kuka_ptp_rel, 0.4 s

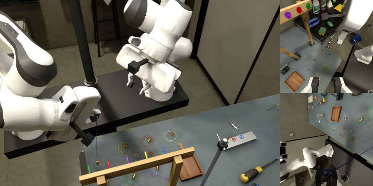R joints 19 -23 5 138 60 66 -13, 418 -55 344, -15 78 -61, 9 -60 -79, 16. L joints 34 -42 -1 147 31 43 -39, 402 93 410, 28 -61 -74, -84 -53 13, 28. Camera 895 -75 970, -62 23 -75, 34 94 0

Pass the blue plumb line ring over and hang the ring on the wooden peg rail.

R: PTP_REL {A1 2.93, A2 2.70, A3 -3.88, A4 -1.27, A5 13.87, A6 5.74, A7 -8.14}
R: GRIP(10.0)
L: PTP_REL {A1 12.41, A2 4.77, A3 -6.94, A4 0.83, A5 10.45, A6 -10.04, A7 -19.55}
